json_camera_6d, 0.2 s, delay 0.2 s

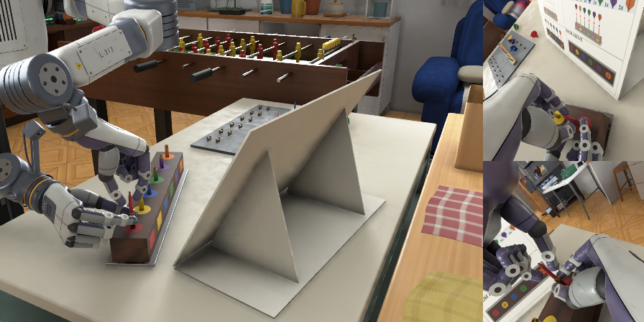R -183 91 741, 95 17 27, 19 39 -90, 0, tips 15 35 124, 16 56 126, 7 43 74, -10 40 66, -21 39 60. L -179 56 730, 1 92 39, -75 27 -60, 4, tips 15 -33 124, 15 -61 125, 7 -44 75, -10 -41 66, -22 -39 59. Base. Camera 448, 0 -92 -40
{"right": {"position": [-0.183, 0.091, 0.741], "rotation": [0.263, -0.904, -0.337, 0.188, 0.391, -0.901], "gripper": 0.000, "thumb": [0.015, 0.035, 0.124], "index": [0.016, 0.056, 0.126], "middle": [0.007, 0.043, 0.074], "ring": [-0.010, 0.040, 0.066], "little": [-0.021, 0.039, 0.060]}, "left": {"position": [-0.179, 0.056, 0.730], "rotation": [0.659, 0.290, -0.694, -0.752, 0.266, -0.602], "gripper": 0.004, "thumb": [0.015, -0.033, 0.124], "index": [0.015, -0.061, 0.125], "middle": [0.007, -0.044, 0.075], "ring": [-0.010, -0.041, 0.066], "little": [-0.022, -0.039, 0.059]}, "base": [0.000, 0.000, 0.000]}

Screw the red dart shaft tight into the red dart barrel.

{"right": {"position": [-0.183, 0.091, 0.741], "rotation": [0.263, -0.904, -0.337, 0.188, 0.391, -0.901], "gripper": 0.001, "thumb": [0.016, 0.044, 0.121], "index": [0.018, 0.046, 0.122], "middle": [0.007, 0.043, 0.072], "ring": [-0.010, 0.040, 0.063], "little": [-0.021, 0.039, 0.057]}, "left": {"position": [-0.179, 0.056, 0.730], "rotation": [0.659, 0.290, -0.694, -0.752, 0.266, -0.602], "gripper": 0.004, "thumb": [0.015, -0.034, 0.124], "index": [0.015, -0.061, 0.125], "middle": [0.007, -0.044, 0.075], "ring": [-0.010, -0.041, 0.066], "little": [-0.022, -0.040, 0.059]}, "base": [0.000, 0.000, 0.000]}
